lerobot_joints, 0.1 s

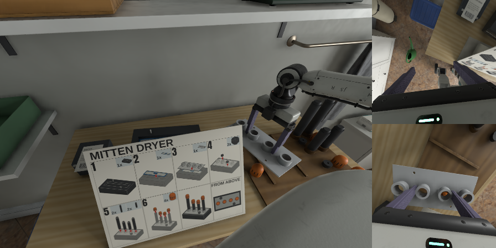R joints 102 95 -110 103 -90 82 99, 341 -514 110, -1 5 -100, -100 1 1, 113. L joints 115 60 -96 117 108 -98 69, 381 259 275, 0 0 -100, 20 -98 0, 128. Torso joints 394. Base. Head -32 42. Camera 141 -45 570, 63 -39 -67, -53 -85 0
{"right_j1.pos": 101.6, "right_j2.pos": 94.6, "right_j3.pos": -109.9, "right_j4.pos": 102.9, "right_j5.pos": -90.0, "right_j6.pos": 82.0, "right_j7.pos": 99.0, "right_grip.pos": 88, "left_j1.pos": 114.7, "left_j2.pos": 60.1, "left_j3.pos": -96.4, "left_j4.pos": 117.4, "left_j5.pos": 107.8, "left_j6.pos": -97.8, "left_j7.pos": 69.2, "left_grip.pos": 100, "t1.pos": 394.0, "forward.pos": 0.0, "left.pos": 0.0, "turn_left.pos": 0.0, "pan.pos": -32.0, "tilt.pos": 42.0}

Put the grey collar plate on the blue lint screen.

{"right_j1.pos": 101.0, "right_j2.pos": 86.9, "right_j3.pos": -108.6, "right_j4.pos": 102.7, "right_j5.pos": -88.7, "right_j6.pos": 82.1, "right_j7.pos": 96.6, "right_grip.pos": 80, "left_j1.pos": 114.7, "left_j2.pos": 60.2, "left_j3.pos": -96.4, "left_j4.pos": 117.5, "left_j5.pos": 107.8, "left_j6.pos": -97.7, "left_j7.pos": 69.2, "left_grip.pos": 100, "t1.pos": 394.0, "forward.pos": -0.1, "left.pos": 0.0, "turn_left.pos": 0.0, "pan.pos": -32.0, "tilt.pos": 42.0}
